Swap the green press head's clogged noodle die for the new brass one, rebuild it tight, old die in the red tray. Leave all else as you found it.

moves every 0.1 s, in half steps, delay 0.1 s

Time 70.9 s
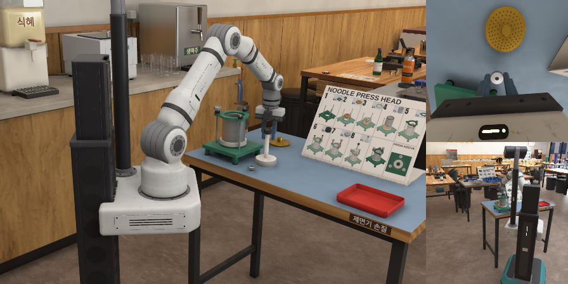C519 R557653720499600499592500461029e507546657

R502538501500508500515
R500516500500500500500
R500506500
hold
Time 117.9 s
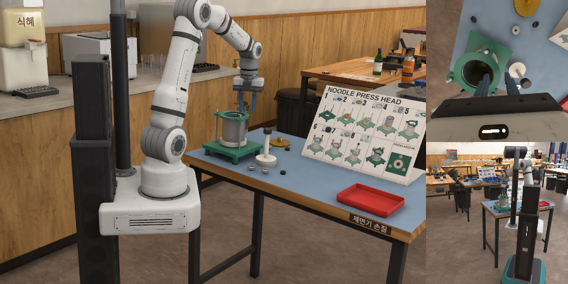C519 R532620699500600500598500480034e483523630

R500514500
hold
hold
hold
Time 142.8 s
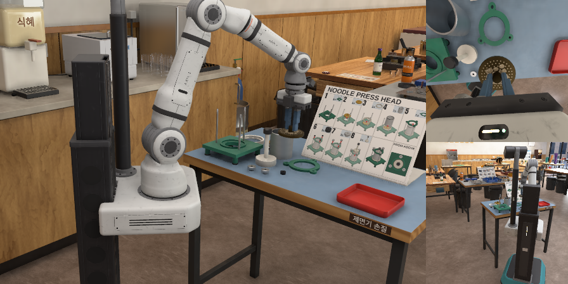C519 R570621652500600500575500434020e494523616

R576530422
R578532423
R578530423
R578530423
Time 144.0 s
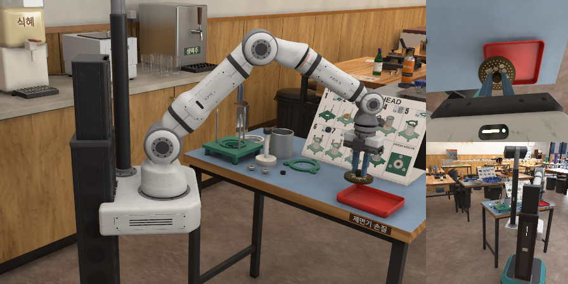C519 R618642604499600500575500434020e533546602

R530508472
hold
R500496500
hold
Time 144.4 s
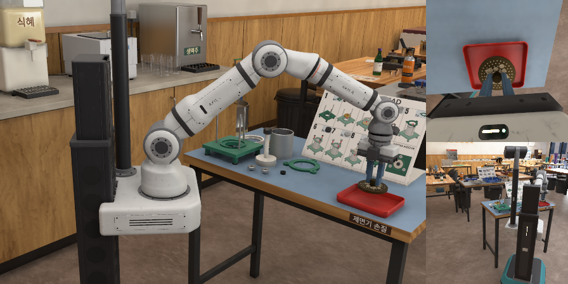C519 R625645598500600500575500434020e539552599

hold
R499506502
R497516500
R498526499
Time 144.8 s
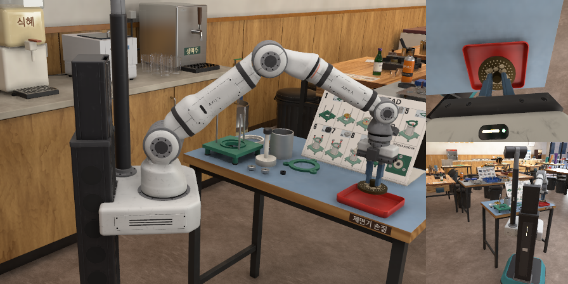C519 R625646598500600500575500434020e539552599

R500530500
R500532500
R500530500
R498524499
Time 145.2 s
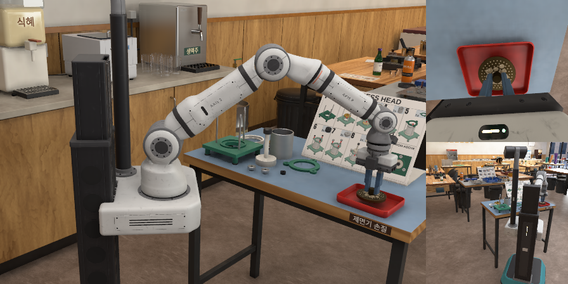C519 R625653598500600500575500434020e541554599

R498522499500500500516
R499512502
hold
hold
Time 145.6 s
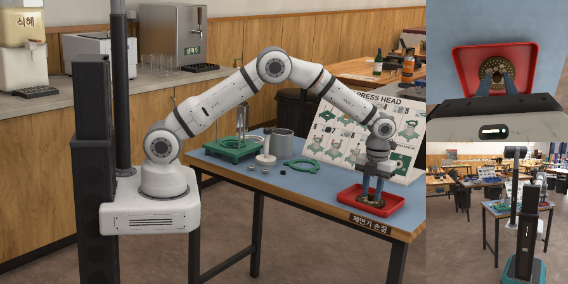C519 R625657598500600500575500434035e542556599

R498502499
hold
hold
hold
R498466503
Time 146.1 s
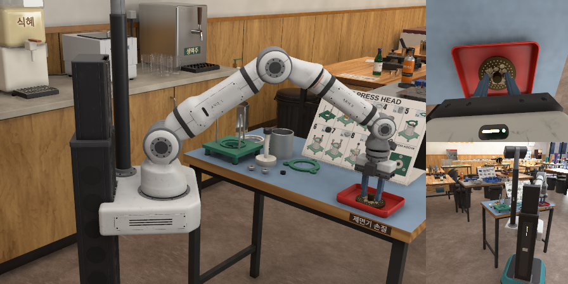C519 R625658598500600500575500434036e543556599

R496438512
R483436547
R469462584
R462478606
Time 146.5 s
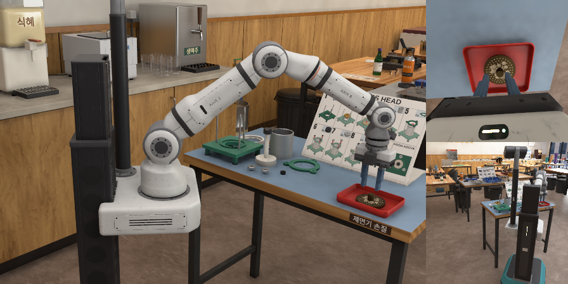C519 R624648601500600500575500434036e539552601

R460480609
R460482609
R459484611
R460484609
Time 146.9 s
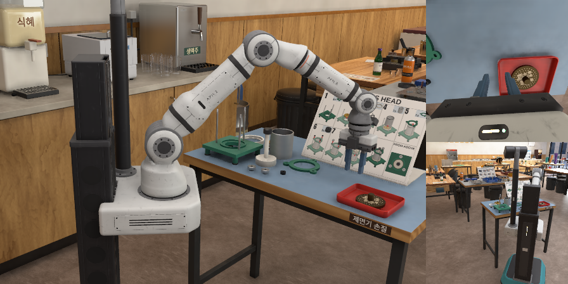C519 R615644624500600499575500434036e532545611

R458484608
R460482609
R460482609
R460482609
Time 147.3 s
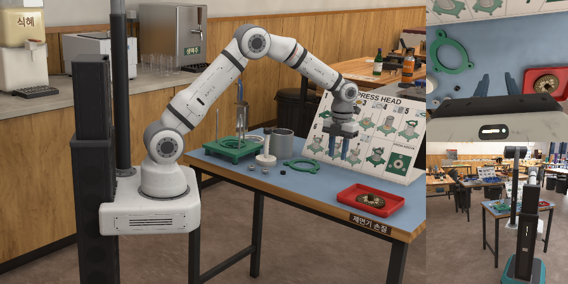C519 R607641647500600499575500434036e527542621

R458482608
R460484609
R460484609
R460484609
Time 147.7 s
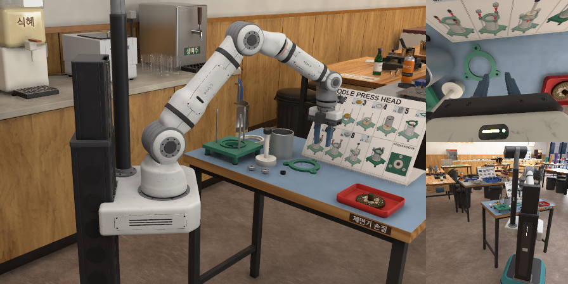C519 R598637669500600500575500434036e522541631

R460484609
R460488609
R459492611
R459498611
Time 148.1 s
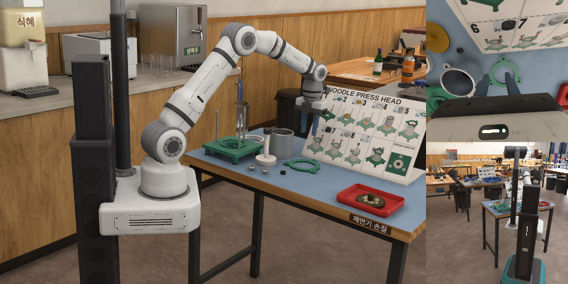C519 R589634695500600500575500434036e518545644

R460504609
R462522606
R462536603
R463546602
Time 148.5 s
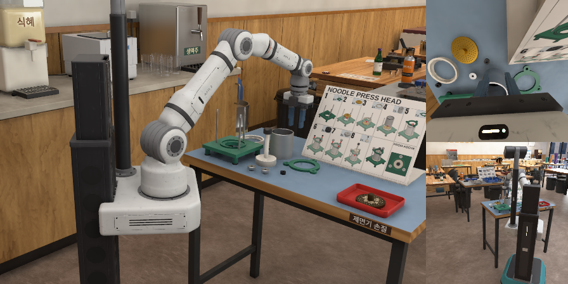C519 R581636715500600500575500434036e517550653

R465550596
R470546582
R476536564
R486520537
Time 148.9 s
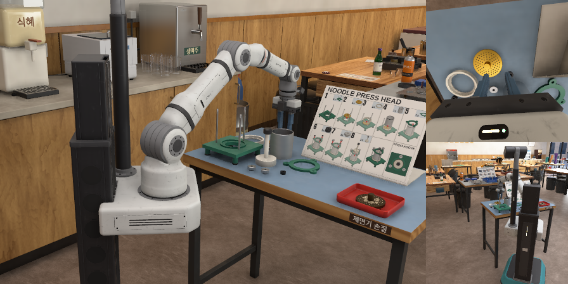C519 R573646736500600499575500434036e517563667

hold
hold
hold
hold
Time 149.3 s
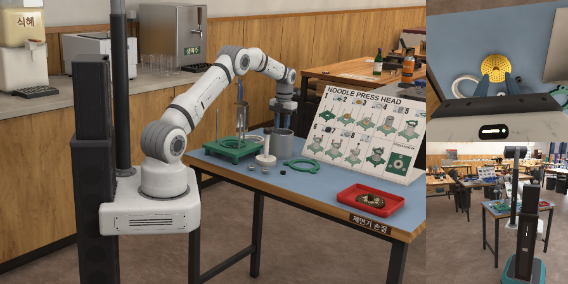C519 R572648739500600500575500434036e517565668

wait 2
R497518500
R494536501
R494542501
R497534500
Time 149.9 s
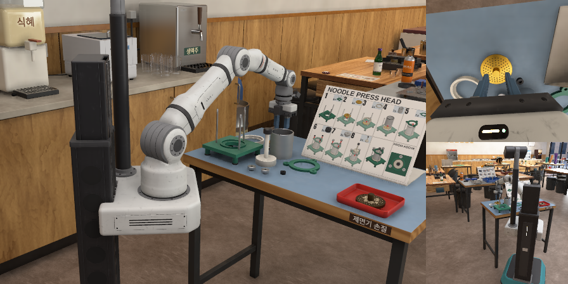C519 R571652739500600500575500434036e517565669

R498526499
R500520500500500500465
R500512500
hold
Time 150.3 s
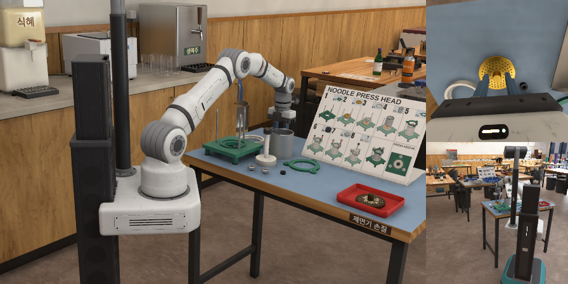C519 R571658739500600500575500434033e518568670

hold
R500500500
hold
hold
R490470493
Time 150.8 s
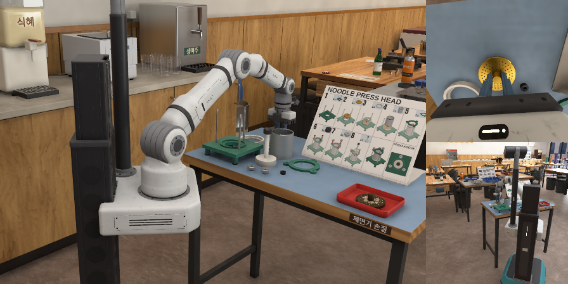C519 R571658739500600500575500434020e518568670

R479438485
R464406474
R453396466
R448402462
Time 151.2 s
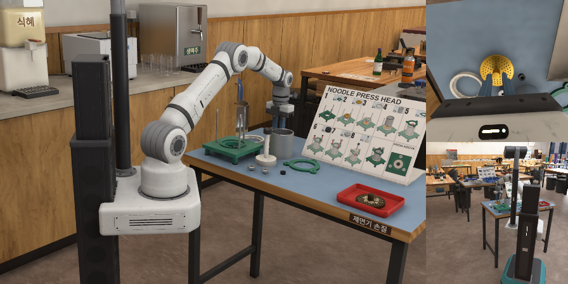C519 R566645735500600500575500434019e511555664

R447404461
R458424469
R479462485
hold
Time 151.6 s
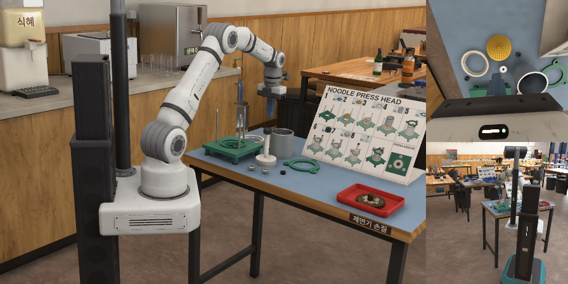C519 R557628728500600501575500434000e504543656

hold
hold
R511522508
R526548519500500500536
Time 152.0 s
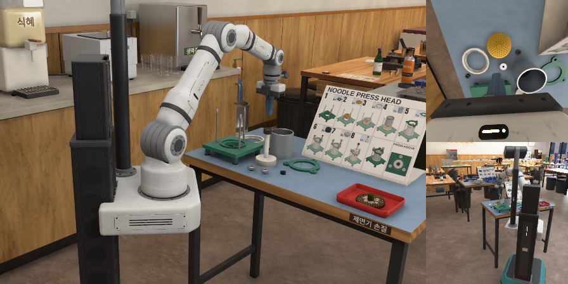C519 R557628728500600500575500434000e504543656

R542572528
R545576530
R539570528
R531554522
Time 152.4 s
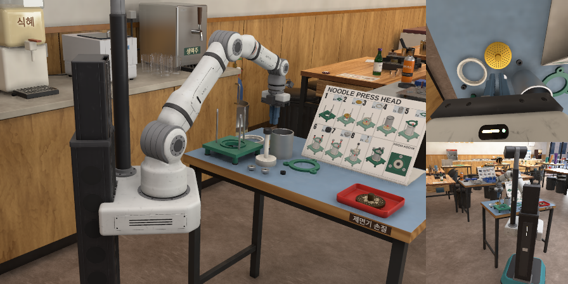C519 R564640733500600500575500434012e511553663

R518530513
hold
hold
hold
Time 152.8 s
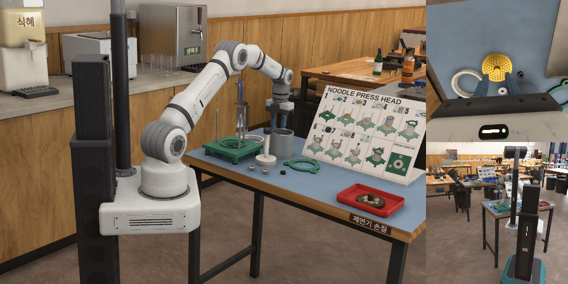C519 R568648737500600500575500434036e514560667

hold
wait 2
R500510500
R500522500
R500536500
